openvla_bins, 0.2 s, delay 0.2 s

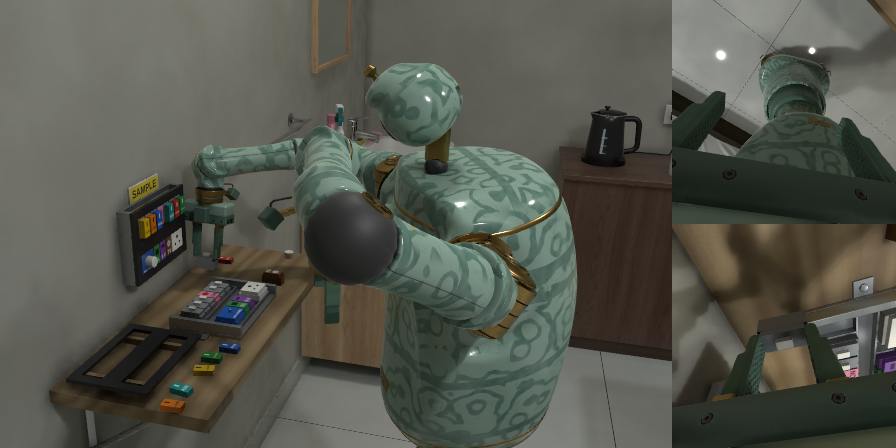R -305 66 1648, -8 98 19, 95 14 -29, 41. L -15 106 1029, -2 94 35, -15 -34 93, 110. Base. Camera 1567, 2 -94 -35

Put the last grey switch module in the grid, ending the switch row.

136 134 111 127 124 128 69 128 128 128 128 128 128 255 128 128 128
